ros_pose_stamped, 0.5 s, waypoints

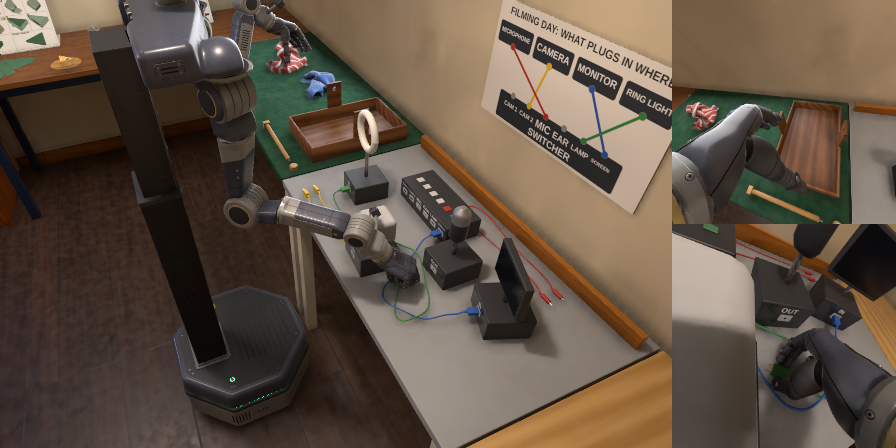R 418 -450 18, 6 13 -99, 83 -56 -2, 22, tips 14 28 125, 24 66 126, 7 66 125, -10 40 66, -21 39 59. L 441 330 361, 24 -34 -91, -82 -57 0, 96, tips 15 12 123, 21 -106 124, 4 -106 125, -13 -107 122, -28 -104 102. Base. Camera -92 -1187 1011, 30 68 -67, 91 -41 -1
right_pose: {position: {x: 0.4177, y: -0.4503, z: 0.0179}, orientation: {x: -0.882, y: -0.467, z: -0.056, w: 0.042}}
right_gripper: {position: 0.0223}
right_thumb: {thumb_x: 0.0145, thumb_y: 0.0283, thumb_z: 0.1249}
right_index: {index_x: 0.0239, index_y: 0.0657, index_z: 0.1256}
right_middle: {middle_x: 0.0065, middle_y: 0.0656, middle_z: 0.1254}
right_ring: {ring_x: -0.0099, ring_y: 0.0400, ring_z: 0.0656}
right_little: {little_x: -0.0212, little_y: 0.0390, little_z: 0.0593}
left_pose: {position: {x: 0.4412, y: 0.3304, z: 0.3610}, orientation: {x: 0.865, y: -0.452, z: 0.192, w: 0.099}}
left_gripper: {position: 0.0960}
left_thumb: {thumb_x: 0.0150, thumb_y: 0.0120, thumb_z: 0.1231}
left_index: {index_x: 0.0211, index_y: -0.1057, index_z: 0.1242}
left_middle: {middle_x: 0.0040, middle_y: -0.1062, middle_z: 0.1253}
left_ring: {ring_x: -0.0125, ring_y: -0.1069, ring_z: 0.1215}
left_little: {little_x: -0.0281, little_y: -0.1044, little_z: 0.1022}
base: {forward: 0.0000, left: 0.0000, turn_left: 0.000}

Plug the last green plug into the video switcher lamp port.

right_pose: {position: {x: 0.4171, y: -0.4510, z: 0.0103}, orientation: {x: -0.881, y: -0.468, z: -0.065, w: 0.024}}
right_thumb: {thumb_x: 0.0146, thumb_y: 0.0283, thumb_z: 0.1250}
right_index: {index_x: 0.0239, index_y: 0.0657, index_z: 0.1255}
right_middle: {middle_x: 0.0065, middle_y: 0.0657, middle_z: 0.1254}
right_ring: {ring_x: -0.0099, ring_y: 0.0400, ring_z: 0.0654}
right_little: {little_x: -0.0210, little_y: 0.0390, little_z: 0.0593}
left_pose: {position: {x: 0.4410, y: 0.3312, z: 0.3609}, orientation: {x: 0.865, y: -0.452, z: 0.193, w: 0.098}}
base: {forward: 0.0001, left: 0.0000, turn_left: 0.000}
